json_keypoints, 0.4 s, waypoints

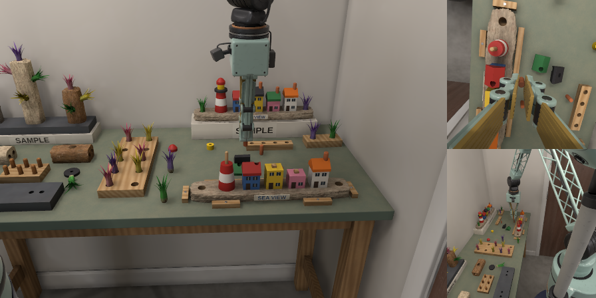R 727 -57 156, 2 2 -100, 73 68 3, 10. Base. Camera 55 -567 544, 67 58 -46, 66 -76 -1
{"arm": {"points": [725.3, -59.2, 275.6, 716.4, -67.3, 155.3, 738.5, -46.6, 156.0]}, "base": [0.0, 0.0, 0.000]}

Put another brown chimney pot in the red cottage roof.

{"arm": {"points": [700.1, -111.3, 271.7, 693.4, -118.7, 151.6, 708.3, -104.8, 151.7]}, "base": [-0.4, -0.3, -0.001]}
